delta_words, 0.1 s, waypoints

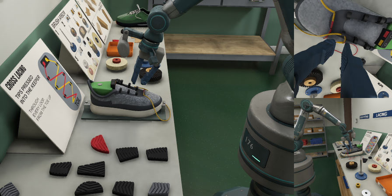R -29 541 963, -30 95 4, -95 -30 -1, 18. Base. Camera 1502, 1 54 84, 100 -2 0

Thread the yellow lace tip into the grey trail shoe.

R left 10 up 1 away 21 tipaway 11 cw 3 tipright 14 B500500500
